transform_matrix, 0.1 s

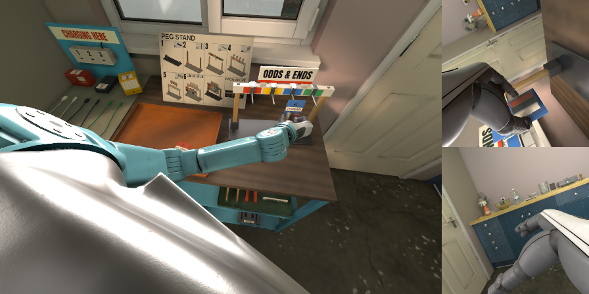R 232 -493 100, 93 16 -34, 25 -93 25, 96, tips 15 -12 123, 21 106 124, 4 106 125. L 589 110 169, 79 52 -33, -55 83 0, 26, tips 14 -18 124, 15 -73 125, 6 -44 66. Base. Head 38 55. Camera 108 44 602, 45 35 -82, 62 -79 0
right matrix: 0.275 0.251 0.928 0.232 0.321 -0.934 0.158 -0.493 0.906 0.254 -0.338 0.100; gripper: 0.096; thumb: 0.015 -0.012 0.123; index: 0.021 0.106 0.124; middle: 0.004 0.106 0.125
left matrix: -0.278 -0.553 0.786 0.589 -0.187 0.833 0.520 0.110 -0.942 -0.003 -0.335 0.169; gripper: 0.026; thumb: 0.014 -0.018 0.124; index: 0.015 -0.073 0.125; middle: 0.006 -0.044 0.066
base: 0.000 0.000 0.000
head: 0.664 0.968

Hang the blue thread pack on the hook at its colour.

left matrix: -0.232 -0.553 0.801 0.602 -0.151 0.833 0.532 0.118 -0.961 0.002 -0.277 0.165; gripper: 0.010; thumb: 0.014 -0.023 0.123; index: 0.015 -0.068 0.124; middle: 0.006 -0.044 0.067
head: 0.662 0.967
